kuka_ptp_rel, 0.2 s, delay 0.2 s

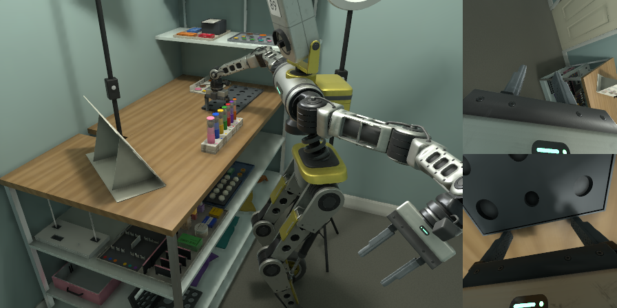R joints 56 87 -82 63 -79 66 -86, 314 -650 816, 0 0 -100, -87 49 0, 110. L joints 85 129 -73 50 128 -88 -37, 63 757 1089, 71 4 -70, 45 -80 41, 50. Torso joints 404. Base. Camera 360 1239 1606, -6 -87 -49, -100 7 0

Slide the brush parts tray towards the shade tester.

R: PTP_REL {A1 -0.84, A2 -1.61, A3 0.28, A4 -7.59, A5 2.70, A6 1.04, A7 -6.48}
R: GRIP(110.0)
